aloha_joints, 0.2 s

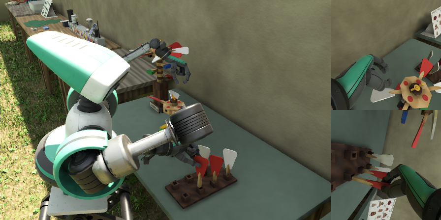R joints 123 5 -126 130 -149 92 -113, 434 -2 903, 68 -52 -51, 62 78 3, 0, tips 15 37 124, 24 51 125, 7 52 125, -10 41 58, -21 40 53. L joints -2 82 38 102 102 -77 18, 472 410 1080, 0 -43 -90, -100 0 0, 23, tips 15 -27 124, 24 -66 125, 6 -66 125, -10 -40 66, -21 -39 60. Torso joints 213. Base. Camera 141 -841 1629, 17 86 -48, 98 -21 -3
[-0.039, 1.427, 0.668, 1.772, 1.787, -1.338, 0.313, 0.24, 0.015, -0.027, 0.124, 0.024, -0.066, 0.125, 0.006, -0.066, 0.125, -0.010, -0.040, 0.066, -0.021, -0.039, 0.060, 2.140, 0.080, -2.205, 2.261, -2.594, 1.604, -1.965, 0.00, 0.015, 0.037, 0.124, 0.024, 0.051, 0.125, 0.007, 0.052, 0.125, -0.010, 0.041, 0.058, -0.021, 0.040, 0.053, 0.213, 0.000, 0.000, 0.000]

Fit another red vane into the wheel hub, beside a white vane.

[-0.039, 1.428, 0.668, 1.772, 1.787, -1.338, 0.313, 0.25, 0.015, -0.027, 0.124, 0.024, -0.066, 0.125, 0.006, -0.066, 0.125, -0.010, -0.040, 0.065, -0.021, -0.039, 0.059, 2.154, 0.089, -2.194, 2.267, -2.581, 1.600, -1.975, 0.00, 0.016, 0.050, 0.120, 0.022, 0.045, 0.123, 0.006, 0.046, 0.122, -0.010, 0.041, 0.057, -0.021, 0.040, 0.052, 0.213, 0.000, 0.000, 0.000]
